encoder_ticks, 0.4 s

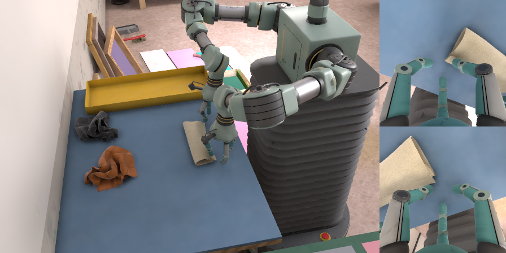R joints 98 21 -113 126 -128 84 51, 381 -61 32, 11 0 -99, -84 -53 -10, 45, tips 0 -30 146, 27 15 146, -26 15 146. L joints 106 37 -125 130 -125 74 46, 398 174 33, 11 0 -99, 88 -46 10, 45, tips 0 31 147, 26 -15 146, -26 -15 146. Torso joints 310. Base. Camera 619 1151 961, -10 -78 -62, -98 16 -5
3159,2283,760,3485,596,3006,2630,45,0,-30,146,27,15,146,-26,15,146,3254,2472,622,3529,626,2888,2571,45,0,31,147,26,-15,146,-26,-15,146,310,0,0,2048

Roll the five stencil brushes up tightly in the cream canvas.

3156,2292,770,3476,636,3002,2602,45,0,-31,147,27,15,147,-27,16,147,3257,2474,625,3520,668,2890,2540,45,0,31,147,27,-15,146,-27,-16,147,310,0,0,2048
